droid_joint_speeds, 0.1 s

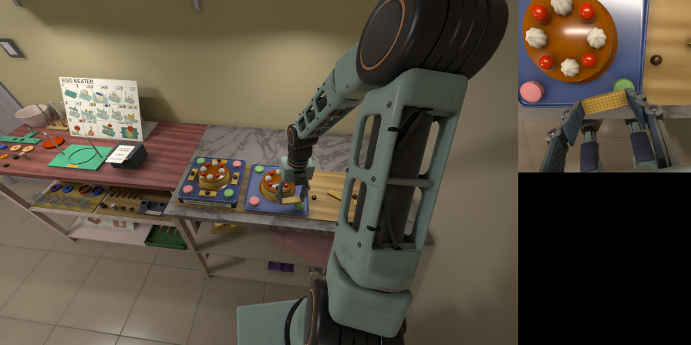R joints 20 29 18 120 -15 34 7, 441 -36 81, -1 0 -100, 3 -100 0, 71. Torso joints 378. Base. Camera 0 127 695, 69 -7 -72, -10 -99 0

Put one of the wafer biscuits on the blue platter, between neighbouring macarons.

[-0.57, 0.19, -0.22, -0.11, 0.08, -0.10, 0.94, 0.49, 0.000, 0.000, 0.000, 0.00]
